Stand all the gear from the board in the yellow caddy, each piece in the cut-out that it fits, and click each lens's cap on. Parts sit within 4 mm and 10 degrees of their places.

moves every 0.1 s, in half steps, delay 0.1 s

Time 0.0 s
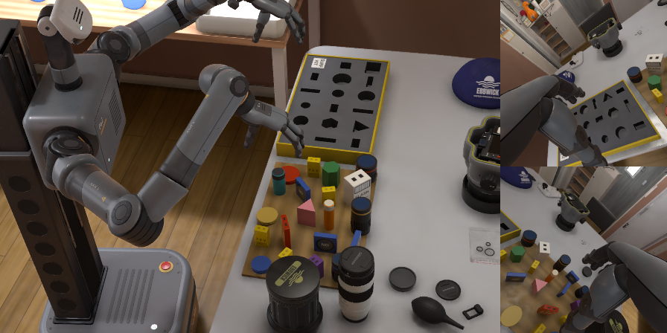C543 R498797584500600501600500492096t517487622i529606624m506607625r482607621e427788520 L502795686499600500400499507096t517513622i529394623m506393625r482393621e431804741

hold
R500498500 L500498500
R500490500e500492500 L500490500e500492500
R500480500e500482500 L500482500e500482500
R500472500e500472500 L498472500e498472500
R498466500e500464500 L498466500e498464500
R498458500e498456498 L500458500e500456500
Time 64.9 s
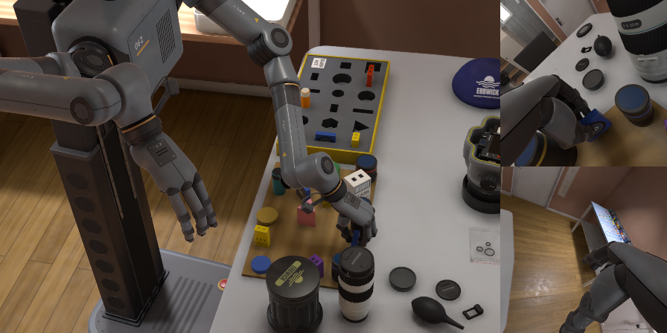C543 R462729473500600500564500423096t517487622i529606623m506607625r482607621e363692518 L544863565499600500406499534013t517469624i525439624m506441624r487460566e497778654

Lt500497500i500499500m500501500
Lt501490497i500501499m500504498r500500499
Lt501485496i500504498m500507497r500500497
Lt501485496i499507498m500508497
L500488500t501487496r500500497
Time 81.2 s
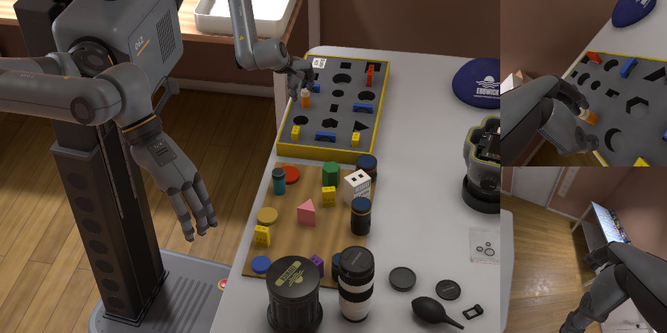C543 R463729473500600500564500423096t517487622i529606623m506607625r482607621e363692518 L515843688500600501440501420045t517484624i526423625m506423625r487460566e469742734

L473508400498534501500e511560478
L473508400498536501500e514558474
L473508400498536501500e512560470
L473508400498534501500e513562465
L473508400499534502500e516560460
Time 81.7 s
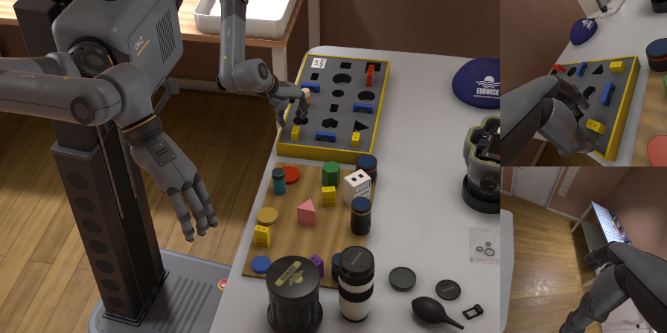C543 R463729473500600500564500423096t517487622i529606623m506607625r482607621e363692518 L508845660500600501417500444045t517484624i526423625m506423625r487460566e471759728

L473506402501534502500e517556456
L473508400498534501500e518552452
L473508402498534501500e517548450
L476510411498532501500e516542452
L480512425498526501500e515534457
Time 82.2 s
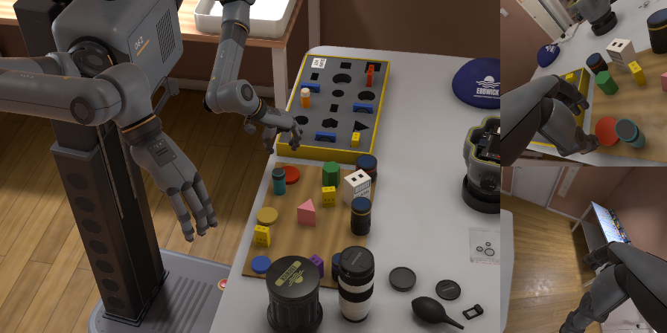C543 R463729473500600500564500423096t517487622i529606623m506607625r482607621e363692518 L500847634499600500404500473045t517484624i526423625m506423625r487460566e476774715

L484516448498516501500
L492518469
L496512486498502501500
L499504496
hold
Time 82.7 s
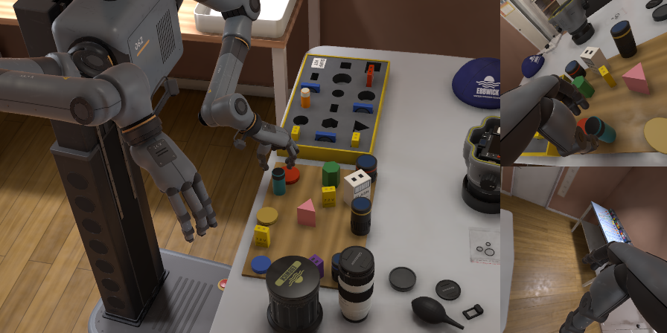C543 R462729473500600500564500423096t517487622i529606623m506607625r482607621e363692518 L498851623499600500401499483045t517484624i526423625m506423625r487460566e478781707

hold
L501510502
L501520502
L501532502
L500538500
L500532500
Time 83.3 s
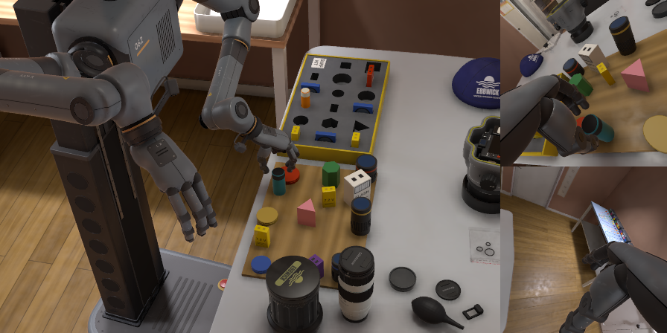C543 R463729473500600500564500423096t517487622i529606623m506607625r482607621e363692518 L498855624499600499401499483045t517484624i526423625m506423625r487460566e477782706

L500518500
hold
L500502500
hold
hold
Lt500497500i500503500m500504500
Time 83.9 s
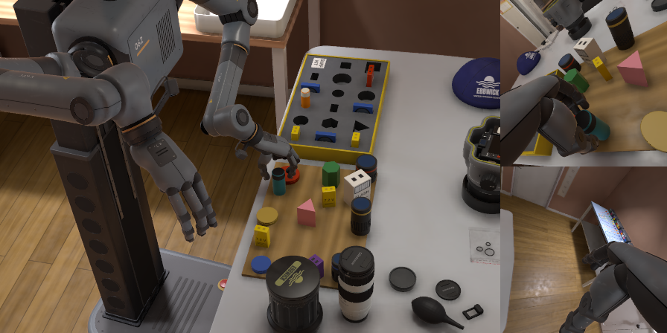C543 R463729473500600500564500423096t517487622i529606623m506607625r482607621e363692518 L498860624499600499401499483045t517484624i526423625m506423625r487460566e476783705

Lt500495500i499506500m500506500
Lt500495500
Lt500495500i499506500m500506500
Lt500496500i499506500m500506500
Lt500496500i499506500m500506500
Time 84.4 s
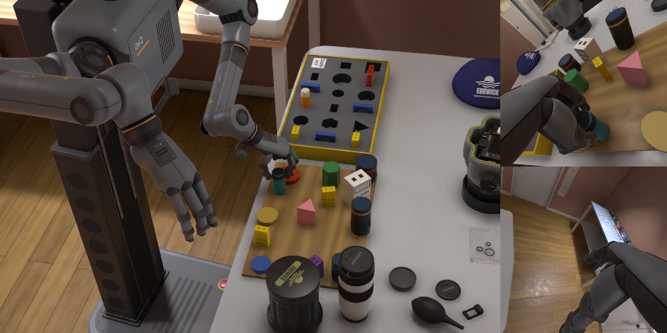C543 R462729473500600500564500423096t517487622i529606623m506607625r482607621e363692518 L498860624499600499401499483032t517479624i526430625m506430625r487460566e476783705

Lt500501500i500504500m500503500
Lt501494499i500503499m500503499
Lt501487497i500505498m500505497r500500497
Lt502482496i500506498m500506497
L500496500i499507498r500500497
